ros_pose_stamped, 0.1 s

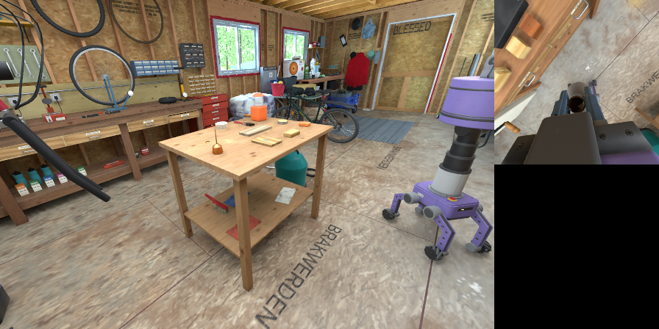R 481 3 1157, 21 0 -98, 1 -100 0, 29. Base. Camera 1101 -1549 1289, -90 9 -42, 12 99 -5
pose: {position: {x: 0.4811, y: 0.0025, z: 1.1571}, orientation: {x: -0.994, y: -0.003, z: -0.107, w: 0.000}}
gripper: {position: 0.0294}
base: {forward: 0.0000, left: 0.0000, turn_left: 0.000}

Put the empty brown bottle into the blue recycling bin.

pose: {position: {x: 0.4812, y: 0.0025, z: 1.1577}, orientation: {x: -0.994, y: -0.003, z: -0.107, w: 0.000}}
gripper: {position: 0.0000}
base: {forward: 0.0505, left: -0.0398, turn_left: -0.032}
